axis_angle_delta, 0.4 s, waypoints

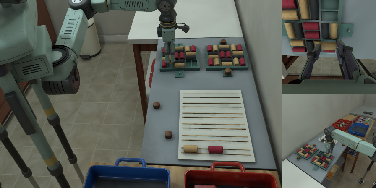R 688 143 67, 1 0 -100, -33 -95 0, 44. Base. Camera 372 -874 795, 12 74 -66, 96 -25 -11

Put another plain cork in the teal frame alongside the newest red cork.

position: -0.1 -0.1 -1.1; rotation: 0.02 -0.10 -0.99 0.1; gripper: 4.0
base: 0.0 0.0 0.0
